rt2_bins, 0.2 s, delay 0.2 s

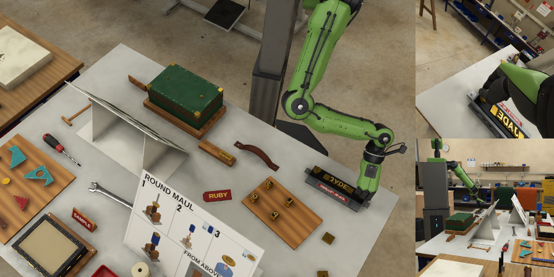R 313 -492 867, 2 -3 -100, -4 -100 3, 0, tips 24 51 119, 19 56 124, 7 44 64, -10 43 57. Base. Camera 14 -1294 2150, -18 56 -81, 96 29 -1

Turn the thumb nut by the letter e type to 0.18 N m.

0 128 128 128 128 128 128 188 126 121 128 127 130 128 128 128 128 128 127 129 128 128 128
